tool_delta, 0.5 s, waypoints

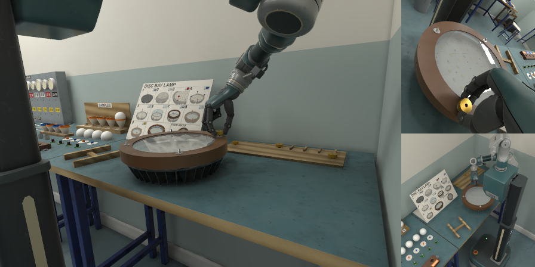R 51 144 709, -1 100 0, -98 -1 -18, 19, tips 15 30 124, 24 64 125, 6 63 125, -10 43 56, -22 42 51. Base. Camera 249, -1 21 98, 100 5 0

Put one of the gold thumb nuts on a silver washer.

R502498502501500584484t500509498i499495499m501494498r500500500l501499501
